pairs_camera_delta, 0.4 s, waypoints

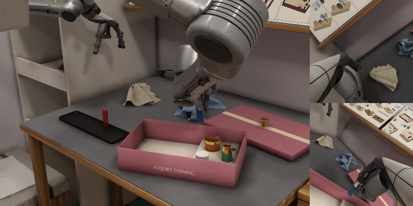R 134 3 1185, 12 81 58, 35 -58 73, 8, tips 16 37 134, 26 68 136, 7 55 134, -11 47 60. L -170 -207 1547, 3 93 37, -68 29 -68, 104, tips 9 10 133, 26 -112 135, 6 -113 135, -11 -44 71. Base. Camera 595, -3 -93 -37

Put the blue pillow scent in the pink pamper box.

R: position x=+79 y=+29 z=-41 rotation rx=+0.3 ry=+0.2 rz=+0.0 grip=-8 thumb thumb_x=-1 thumb_y=+12 thumb_z=-4 index index_x=-1 index_y=-10 index_z=-3 middle middle_x=+0 middle_y=+1 middle_z=+0 ring ring_x=+0 ring_y=+0 ring_z=+0 | L: position x=+0 y=+0 z=+0 thumb thumb_x=+0 thumb_y=+0 thumb_z=+0 index index_x=+0 index_y=+0 index_z=+0 ring ring_x=+0 ring_y=+0 ring_z=+0 | base forward=+0 left=+0 turn_left=+0.0
